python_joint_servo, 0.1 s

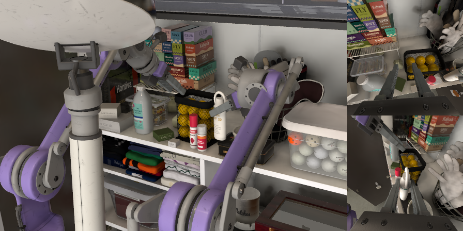R joints -4 0 62 57 67 99, 460 41 1366, 29 80 -53, 94 -35 0, 26. L joints 7 -7 49 15 39 161, 490 202 1394, 73 -6 -68, -8 -100 0, 37. Torso joints 321. Camera -497 -502 1779, 76 55 -36, 57 -82 -4
right.servo_j([-0.074, -0.008, 1.084, 0.992, 1.161, 1.728])
right.gripper.move(0.026)
left.servo_j([0.131, -0.119, 0.860, 0.259, 0.682, 2.805])
left.gripper.move(0.037)
torso.move(0.321)

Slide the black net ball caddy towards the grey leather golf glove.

right.gripper.move(0.024)
left.gripper.move(0.034)
